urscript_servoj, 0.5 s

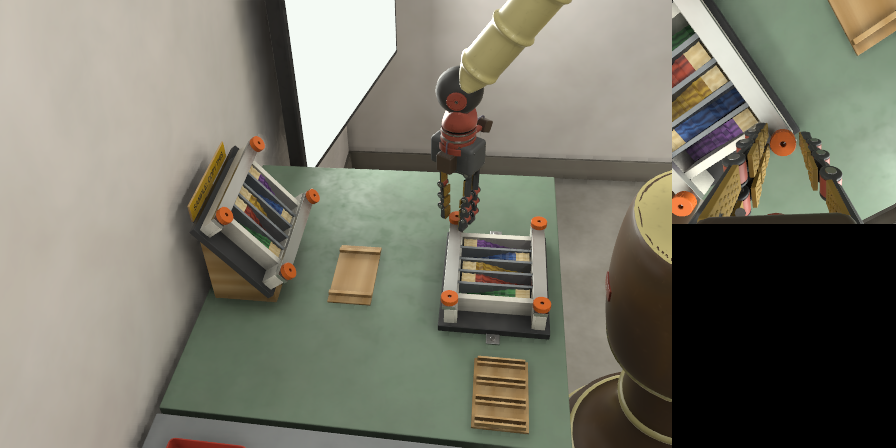R joints 4 5 38 102 0 35 -64, 504 -33 83, 0 0 -100, 86 -51 0, 37. Torso joints 179. Base. Camera 451 1081 1022, 20 -73 -65, -98 -19 -8
servoj([0.0724, 0.0812, 0.6688, 1.7831, 0.0010, 0.6051, -1.1090])
rq_move(184)
set_torso([0.179])
set_base([0.000, 0.000, 0.0000])

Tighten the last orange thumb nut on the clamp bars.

servoj([0.0726, 0.0789, 0.6700, 1.7845, 0.0084, 0.6043, -2.2306])
